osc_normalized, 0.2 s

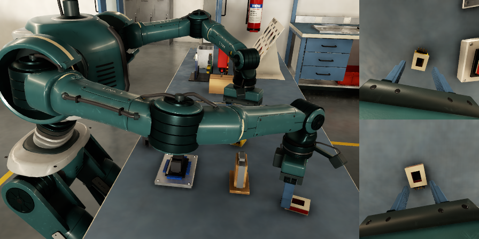R 592 -150 27, -1 1 -100, -28 -96 0, 53. L 484 137 69, 1 0 -100, -93 37 -1, 68. Base. Camera 419 -772 505, -13 89 -43, 99 15 1

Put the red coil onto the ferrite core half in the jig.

[0.001, -0.002, -0.058, 0.000, 0.000, 0.000, 0.07, 0.000, 0.000, 0.000, 0.000, 0.000, 0.000, -0.24, 0.000, 0.000, 0.000]
